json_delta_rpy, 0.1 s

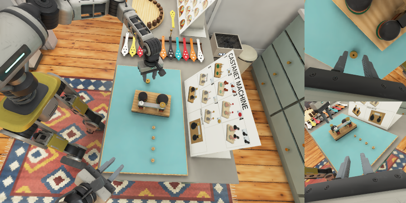R 446 -147 151, 28 77 -57, 94 -34 0, 29. L 430 301 75, 0 0 -100, -77 -63 0, 41. Base. Camera 538 -186 745, -7 47 -88, 95 29 8

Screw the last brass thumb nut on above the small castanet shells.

{"left": {"position": {"x": -2.1, "y": 2.7, "z": -4.6}, "rotation": {"roll": -0.1, "pitch": 0.0, "yaw": 3.0}}}
